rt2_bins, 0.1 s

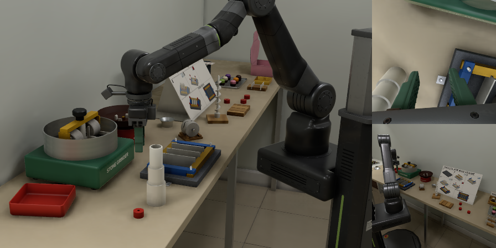R 159 602 127, 0 0 -100, 78 -62 0, 41. Base. Camera -958 1314 639, 75 -58 -32, -61 -79 1

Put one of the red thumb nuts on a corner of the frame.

0 117 142 126 127 128 137 160 128 128 128
